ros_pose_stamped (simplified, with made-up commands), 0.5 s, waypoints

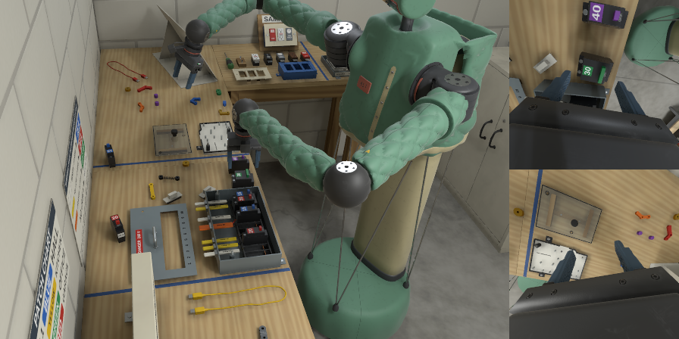R 565 -600 233, 25 -18 -95, 14 -97 22, 72. L 572 -161 107, 0 0 -100, -88 48 0, 82. Base. Camera 1388 973 1137, -49 -63 -60, -82 58 5
right_pose: {position: {x: 0.5648, y: -0.5999, z: 0.2334}, orientation: {x: 0.985, y: 0.083, z: 0.117, w: 0.100}}
right_gripper: {position: 0.0723}
left_pose: {position: {x: 0.5720, y: -0.1606, z: 0.1074}, orientation: {x: -0.511, y: 0.860, z: 0.000, w: 0.000}}
left_gripper: {position: 0.0823}
base: {forward: 0.0000, left: 0.0000, turn_left: 0.000}

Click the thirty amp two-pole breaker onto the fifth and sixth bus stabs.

right_pose: {position: {x: 0.5649, y: -0.6001, z: 0.2332}, orientation: {x: 0.984, y: 0.083, z: 0.118, w: 0.100}}
left_pose: {position: {x: 0.5701, y: -0.1613, z: 0.0784}, orientation: {x: -0.509, y: 0.861, z: 0.001, w: 0.000}}
left_gripper: {position: 0.0793}
